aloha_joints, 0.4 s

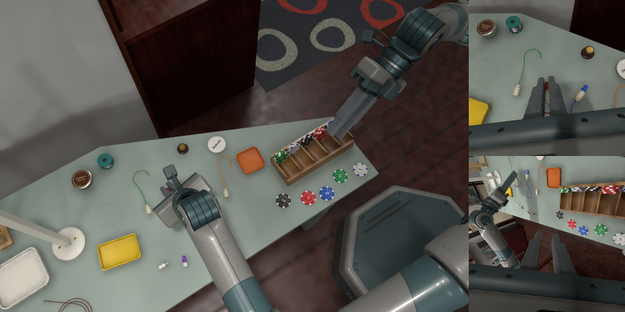R joints 71 -7 -61 103 78 -76 -67, 413 314 209, -17 72 -67, -27 -69 -67, 22. L joints -16 73 23 100 -114 64 16, 553 699 37, 57 11 -81, 20 -98 1, 9. Torso joints 608. Camera 218 704 1007, 31 -19 -93, -53 -85 0
[-0.284, 1.281, 0.405, 1.745, -1.991, 1.122, 0.284, 0.07, 1.245, -0.117, -1.058, 1.803, 1.359, -1.324, -1.170, 0.17, 0.608]

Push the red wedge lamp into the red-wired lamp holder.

[-0.241, 1.306, 0.291, 1.707, -1.999, 1.042, 0.300, 0.19, 1.245, -0.117, -1.057, 1.803, 1.360, -1.324, -1.170, 0.17, 0.607]
